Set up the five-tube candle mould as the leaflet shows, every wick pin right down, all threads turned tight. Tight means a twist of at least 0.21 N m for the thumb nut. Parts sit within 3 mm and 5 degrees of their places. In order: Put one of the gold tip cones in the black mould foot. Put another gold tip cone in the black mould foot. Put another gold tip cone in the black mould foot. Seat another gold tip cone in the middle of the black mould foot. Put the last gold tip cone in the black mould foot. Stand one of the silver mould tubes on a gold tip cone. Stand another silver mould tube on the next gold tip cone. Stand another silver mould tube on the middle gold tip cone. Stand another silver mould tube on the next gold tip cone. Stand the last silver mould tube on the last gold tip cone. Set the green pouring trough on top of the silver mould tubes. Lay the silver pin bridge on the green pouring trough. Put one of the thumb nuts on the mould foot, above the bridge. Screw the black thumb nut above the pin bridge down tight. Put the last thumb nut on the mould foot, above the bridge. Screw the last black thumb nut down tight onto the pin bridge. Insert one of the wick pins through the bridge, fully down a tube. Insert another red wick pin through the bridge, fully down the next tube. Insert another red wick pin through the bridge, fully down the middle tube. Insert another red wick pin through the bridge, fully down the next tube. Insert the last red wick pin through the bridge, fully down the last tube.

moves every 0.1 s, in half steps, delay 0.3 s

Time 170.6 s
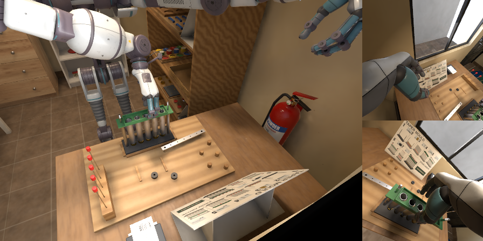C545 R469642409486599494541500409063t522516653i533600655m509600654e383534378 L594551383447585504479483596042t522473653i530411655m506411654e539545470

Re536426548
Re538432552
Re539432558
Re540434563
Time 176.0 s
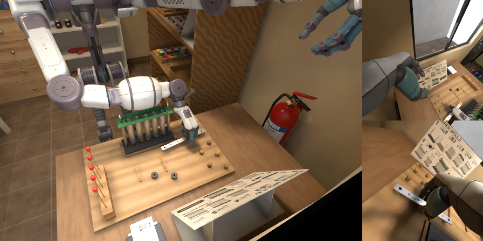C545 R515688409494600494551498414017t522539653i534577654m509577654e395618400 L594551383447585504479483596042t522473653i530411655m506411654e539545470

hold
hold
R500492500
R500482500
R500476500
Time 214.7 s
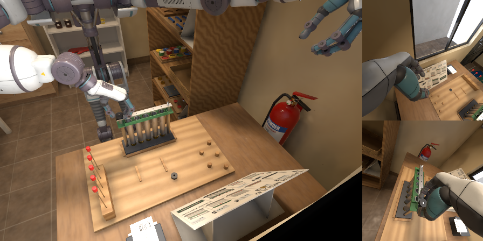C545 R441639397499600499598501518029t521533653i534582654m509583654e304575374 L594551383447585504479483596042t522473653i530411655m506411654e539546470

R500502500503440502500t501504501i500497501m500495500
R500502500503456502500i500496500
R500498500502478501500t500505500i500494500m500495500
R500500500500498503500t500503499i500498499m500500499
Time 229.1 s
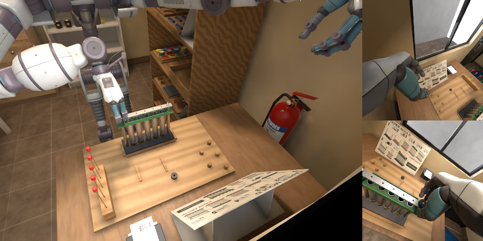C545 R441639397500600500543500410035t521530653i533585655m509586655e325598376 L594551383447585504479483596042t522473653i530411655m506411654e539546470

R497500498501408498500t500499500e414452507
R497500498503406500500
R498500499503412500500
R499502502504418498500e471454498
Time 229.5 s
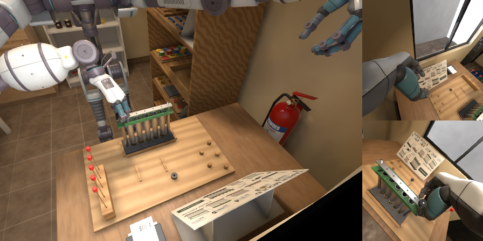C545 R441639397499600499573500432028t522534652i533583654m509583654e314593376 L594551383447585504479483596042t522473653i530411655m506411654e539546470

R500502500504422498500e488450493
R501500498503426500500
R501500498503428500500
R498500499503426500500
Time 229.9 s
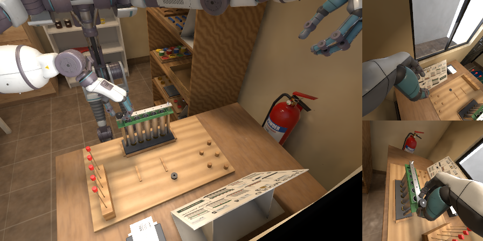C545 R441639397499600499599501490033t522532653i533585654m509585654e304582375 L594551383447585504479482596042t522473653i530411655m506411654e539546470

R501500498502426501500e543520493
R501500498502434501500t500502500i500497500m500497500
R502500501503446502500t500504500i500495500m500495500
R502502501502466501500i500495500
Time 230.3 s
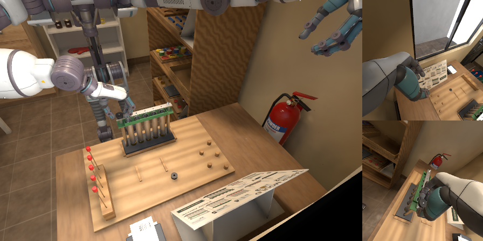C545 R441639397500600499590500543033t522532653i533585655m509585654e307577374 L594551383447585504479483596042t522473653i530411655m506411654e539546470

R502500501t500503500i500495500m500495500
R500500500500506503500t500499500i500499500m501500500
R500500500500522503500t500505499i500498499m500498499
R500500500500542500500t500511498i499497499m500496498
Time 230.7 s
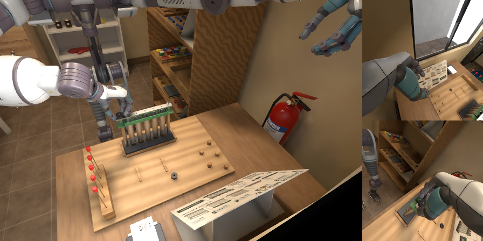C545 R441639397501600500568499574026t522534653i533580655m509580654e315581373 L594551383447585504479482596042t522473653i530411655m506411654e539545470

R500500500498562499500t500509498
R499500502500572497500t501510497i500497499e451482508
R499500502500574497500t502511497i500496499m500495498e459500511
R502500501500572497500t502512497i499495499m499494498
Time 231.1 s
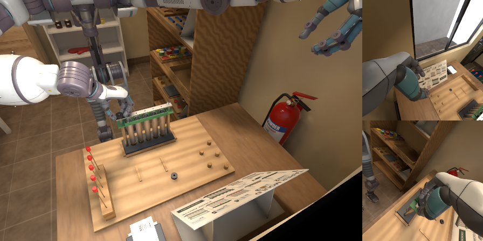C545 R441639397500600500578500563022t522536653i533578654m509579654e312581373 L594551383447585504479483596042t522473653i530411655m506411654e539545470

R502498501500572497500t502513496i499494498m499493497
R502498501498574499500t502515496i499493498m499491497
R502498501498576499500t502516496
R503498500498582499500i499493498
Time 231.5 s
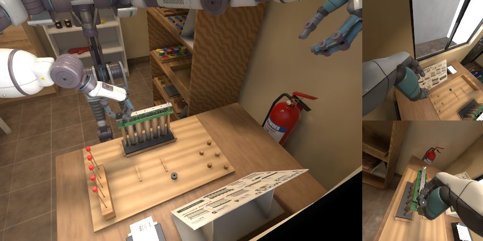C545 R441639397499600500599501515020t521537652i533577654m509579654e304580375 L594551383447585504479483596042t522473653i530411655m506411654e539545470

R502498501498588499500
R503498500498592499500i499493498e570542494
R504498501497590500500
R503496502497572500500
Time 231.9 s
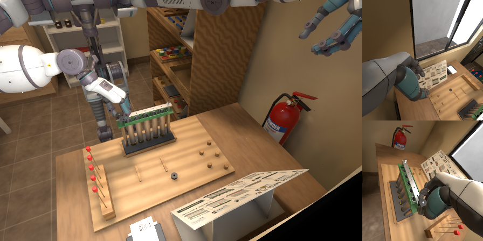C545 R441639397500600501592501460019t521538652i534576654m508577654e306587376 L594551383447585504479483596042t522473653i530411655m506411654e539545470

R502496501497550500500e564522496
R502496501498528503500
hold
Rt504516496i498493498
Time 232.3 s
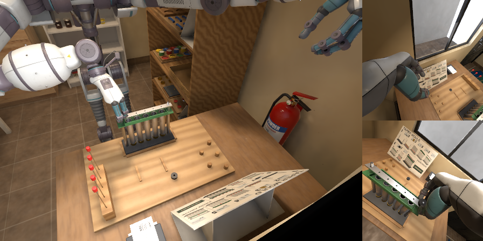C545 R441639397501600501552500414019t520538653i534576654m508577654e320596375 L594551383447585504479483596042t522473653i530411655m506411654e539545470

hold
Rt504513497i499494498m500494498
R501498498500498500500t501505499i500497499m500498499
R501498498500496500500t499500500i501500500m500500499
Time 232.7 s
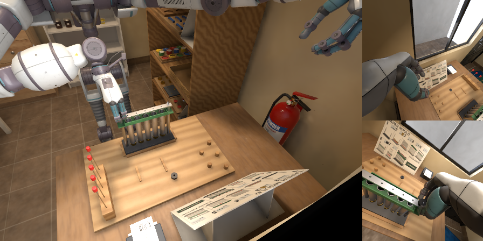C545 R441639397500600500541500409019t520538653i534576654m508577654e325597375 L594551383447585504479483596042t522473653i530411655m506411654e539546470

R502498501500486500500t499500500i500501500m500501500
R502498501500470500500t500500499i500501500m500501500
R500500500500444500500t500500499i500501500m500501500
R498500499500422500500t500498500i500503500m500502500e416458504
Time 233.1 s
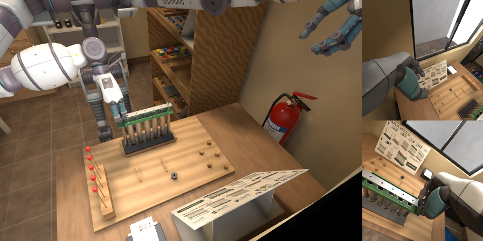C545 R441639397500600500542500409021t521536653i534577654m508578654e325597375 L594551383447585504479483596042t522473653i530411655m506411654e539546470

R497500498500410500500t500496500i500504500m500504500
R495500496501406498500
R497502498503412500500i500503500
R498502499503418500500t501500500i500503500m500501500e470452497
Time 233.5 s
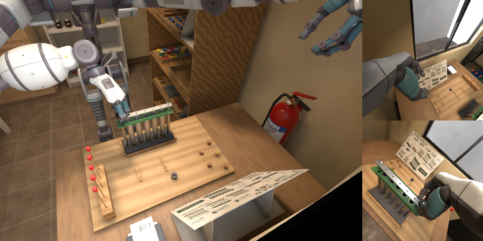C545 R441639397499600499572500431025t521534653i534578654m508580654e315592375 L594551383447585504479482596042t522473653i530411655m506411654e539546470

R500500497503422500500m501501500e489444491
R500500497504428498500
R500500497504430501500
R498502499504430501500
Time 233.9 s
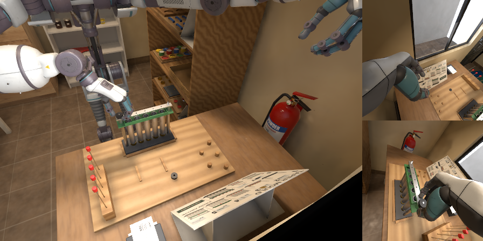C545 R441639397499600498599501489031t521531653i534582654m508583654e304582375 L594551383447585504479483596042t522473653i530411655m506411654e539546470

R500500500502426501500
R500502500502430501500t500502500i500499500m500497500e546526492
R502500501503444502500t500504500i500497500m500495500
R500502500503464502500
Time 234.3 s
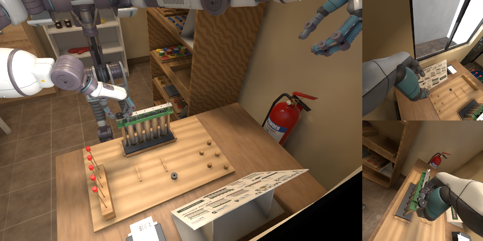C545 R441639397500600499592500540032t521531653i534584654m509584654e307577374 L594551383447585504479483596042t522473653i530411655m506411654e539546470

Rt500504500i500497500m500495500
R499502502500502503500t500499500i500497500
R499500502499518502500t500498500i500497500
R499500502500536500500i500497500m500501500
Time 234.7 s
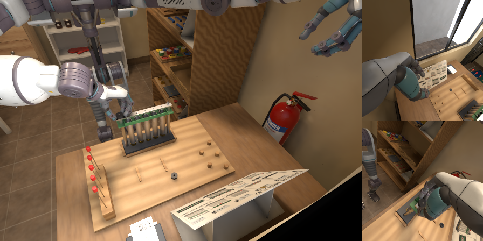C545 R441639397501600500568499573027t522534653i534582654m509580654e315581372 L594551383447585504479482596042t522473653i530411655m506411654e539546470

R499500502500556500500t500505499i499500500m500498499
R498500499500568500500t501513498i499498499m500494498e453482509
R498500499500572497500t502518495i499495498m499491496
R499500502500574497500i499494498m499490496e465510513
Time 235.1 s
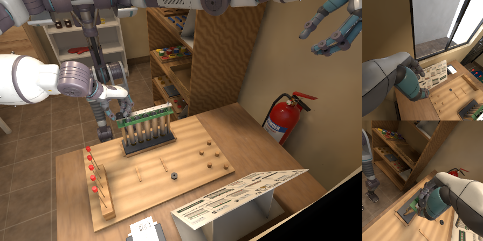C545 R441639397500600500576500564025t521533653i534578654m509578655e313580373 L594551383447585504479483596042t522473653i530411655m506411654e539546470

R499500502500574497500t502516495i499493498m499490496
R502498501498574499500t502515496
R502498501498574499500
R502498501498580499500
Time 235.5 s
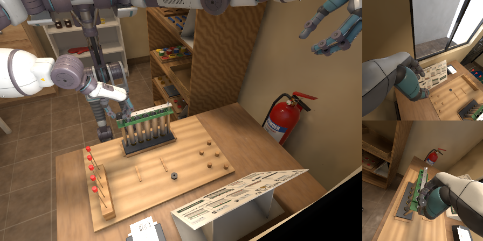C545 R441639397499600500598501519019t521538652i533577654m509577654e305579375 L594551383447585504479483596042t522473653i530411655m506411654e539545470

R502498501498586499500
R502498501498590499500e563540493
R503496502498592499500
R503496502497580500500
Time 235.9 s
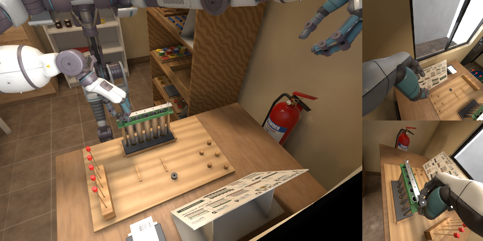C545 R441639397499600501593501464019t521537652i533577654m509577654e305585376 L594551383447585504479483596042t522473653i530411655m506411654e539545470

R503496502496560502500e574524496
R502496501496534502500
R502496501497514500500
hold
